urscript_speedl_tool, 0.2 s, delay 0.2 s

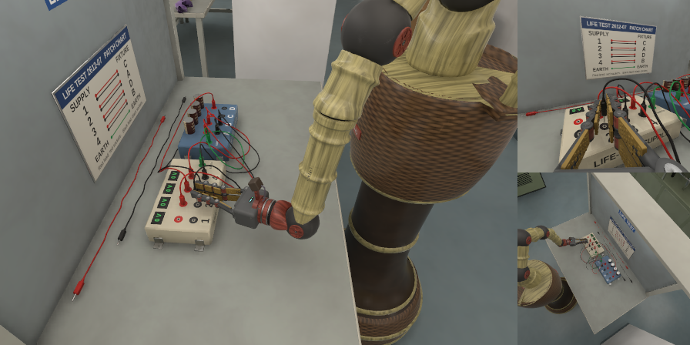R -151 614 587, -91 8 41, 41 0 91, 11. Base. Camera 730, 0 68 73, 100 0 0

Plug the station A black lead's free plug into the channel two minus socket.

speedl(in_tool([-0.022, 0.002, 0.001, 0.00, 0.00, 0.00]), a=5)
rq_move(255)
set_base([0.000, 0.000, 0.00])
